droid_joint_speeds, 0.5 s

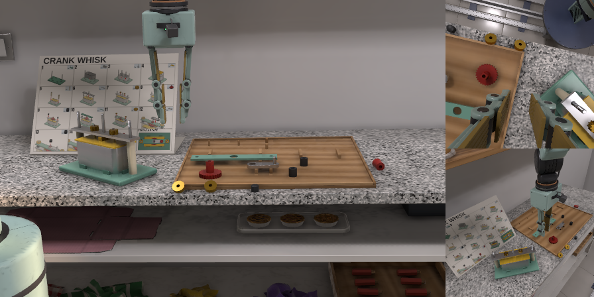R joints 78 17 122 1 42 136, 157 -554 167, 1 2 -100, 57 82 2, 34. Torso joints 49. Base. Camera -1131 209 492, 79 -55 -27, -58 -81 -3

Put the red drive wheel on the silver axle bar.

[0.22, 0.23, -0.06, 0.01, -0.17, -0.08, 0.81, 0.000, 0.000, 0.000, 0.000]
